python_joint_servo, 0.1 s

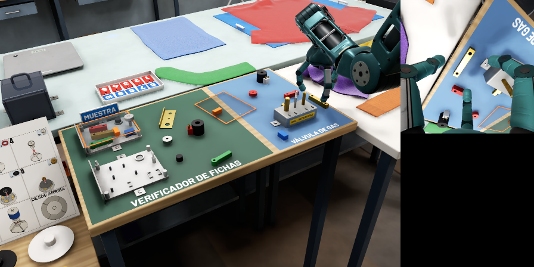R joints 12 17 87 -39 -94 -109, 467 -154 933, -1 0 -100, 0 100 0, 82, tips 0 -51 153, 42 24 152, -42 24 152. Torso joints 813. Base. Camera -195 625 1479, 72 -38 -58, -51 -86 -6
arm.servo_j([0.213, 0.304, 1.521, -0.680, -1.642, -1.897])
arm.gripper.move(0.082)
arm.move_thumb(0.000, -0.051, 0.153)
arm.move_index(0.042, 0.024, 0.152)
arm.move_middle(-0.042, 0.024, 0.152)
torso.move(0.813)
base.move(0.000, 0.000, 0.000)

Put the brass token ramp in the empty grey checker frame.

arm.servo_j([0.207, 0.308, 1.480, -0.690, -1.622, -1.848])
arm.gripper.move(0.076)
arm.move_thumb(0.000, -0.050, 0.153)
arm.move_index(0.041, 0.024, 0.152)
arm.move_middle(-0.041, 0.024, 0.152)
